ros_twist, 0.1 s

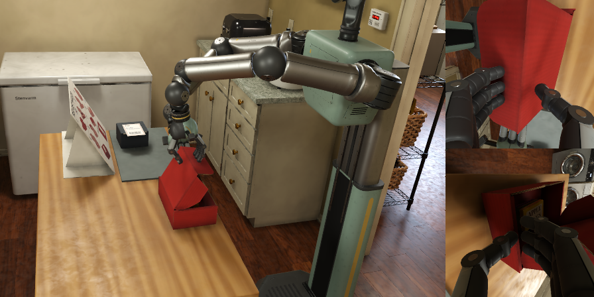R 574 -119 953, -1 77 -64, 0 64 77, 3, tips 0 -12 145, 23 10 146, 0 9 146, -23 10 147. L 589 2 1064, -21 1 -98, 98 0 -21, 41, tips 0 31 145, 23 -29 146, 0 -28 146, -23 -29 146. Base. Camera 991 1367 1821, -32 -83 -45, -95 32 9

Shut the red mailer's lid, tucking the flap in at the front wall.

right_twist: {linear: {x: -0.029, y: 0.002, z: -0.001}, angular: {x: 0.00, y: 0.00, z: 0.00}}
right_gripper: {position: 0.005}
right_thumb: {thumb_x: 0.000, thumb_y: 0.000, thumb_z: 0.000}
right_index: {index_x: 0.000, index_y: 0.000, index_z: 0.000}
right_middle: {middle_x: 0.000, middle_y: 0.000, middle_z: 0.000}
right_ring: {ring_x: 0.000, ring_y: 0.000, ring_z: 0.000}
left_twist: {linear: {x: -0.021, y: 0.008, z: -0.011}, angular: {x: 0.00, y: -0.06, z: 0.00}}
left_gripper: {position: 0.042}
left_thumb: {thumb_x: 0.000, thumb_y: 0.000, thumb_z: 0.000}
left_index: {index_x: 0.000, index_y: 0.000, index_z: 0.000}
left_middle: {middle_x: 0.000, middle_y: 0.000, middle_z: 0.000}
left_ring: {ring_x: 0.000, ring_y: 0.000, ring_z: 0.000}
cmd_vel: {linear: {x: 0.000, y: 0.000}, angular: {z: 0.00}}
